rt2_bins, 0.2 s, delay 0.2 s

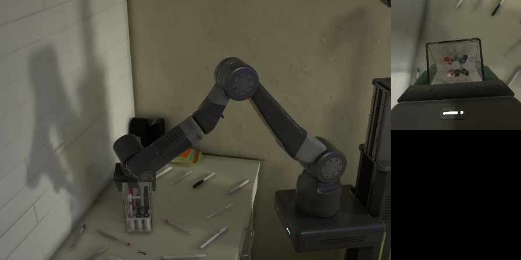R 654 -59 161, -5 -50 -87, -99 11 0, 100. Base. Camera 630 1256 977, -12 -90 -43, -99 13 -1

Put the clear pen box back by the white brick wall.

0 128 128 128 128 128 128 63 128 128 128
